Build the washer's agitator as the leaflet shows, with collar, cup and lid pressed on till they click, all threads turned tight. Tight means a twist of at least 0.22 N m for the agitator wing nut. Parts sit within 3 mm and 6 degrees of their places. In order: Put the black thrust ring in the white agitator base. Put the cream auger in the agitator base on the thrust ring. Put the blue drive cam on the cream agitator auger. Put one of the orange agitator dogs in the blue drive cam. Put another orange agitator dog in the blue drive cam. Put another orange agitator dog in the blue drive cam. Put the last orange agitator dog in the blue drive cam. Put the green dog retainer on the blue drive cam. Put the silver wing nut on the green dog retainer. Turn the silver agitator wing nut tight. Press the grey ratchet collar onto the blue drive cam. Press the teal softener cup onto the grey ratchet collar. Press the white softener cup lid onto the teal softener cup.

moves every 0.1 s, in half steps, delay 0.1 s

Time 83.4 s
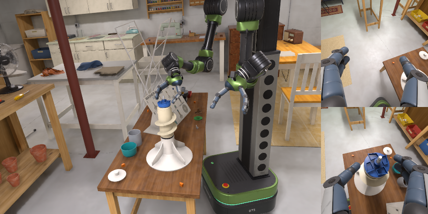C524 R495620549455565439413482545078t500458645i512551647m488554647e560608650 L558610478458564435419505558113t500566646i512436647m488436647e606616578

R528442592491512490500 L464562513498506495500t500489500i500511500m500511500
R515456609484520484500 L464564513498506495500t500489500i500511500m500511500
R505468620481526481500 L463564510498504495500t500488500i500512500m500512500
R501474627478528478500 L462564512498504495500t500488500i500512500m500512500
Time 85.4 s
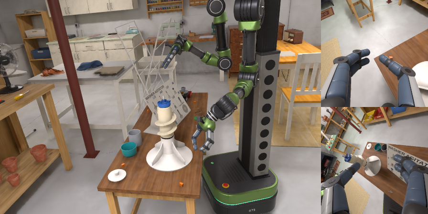C524 R500597643443559443473552581078t500458645i512551647m488554647e601615677 L527661485459566437429520567022t500520645i512481646m488481646e612615580

R518480627479534482500 L463564510498504495500
R520480625476534483500 L463564510498504495500
R525482625476534483500 L463564510498506495500
R527482624478534484500 L463564510498506495500
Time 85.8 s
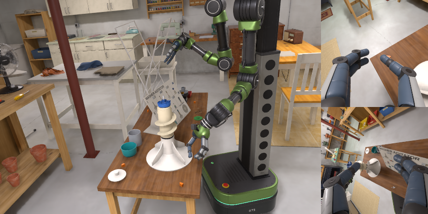C524 R502594662438557446492564577078t500458645i512551647m488554647e602615671 L521672486460566436431524568025t500522645i512480646m488480646e610616576

R529482624478534484500 L463564510498506495500
R532482623478534484500 L463564510498504495500
R534482622477534486500 L463564510498504495500
R537484621477534486500 L463564510498506495500
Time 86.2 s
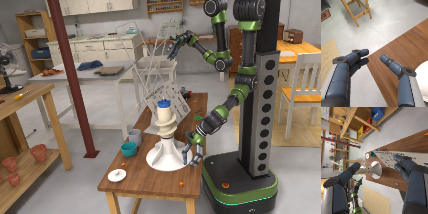C524 R506591681434556451511573568078t500458645i512551647m488554647e598615668 L515682488460566437433527570025t500522645i512480646m488480646e606616571

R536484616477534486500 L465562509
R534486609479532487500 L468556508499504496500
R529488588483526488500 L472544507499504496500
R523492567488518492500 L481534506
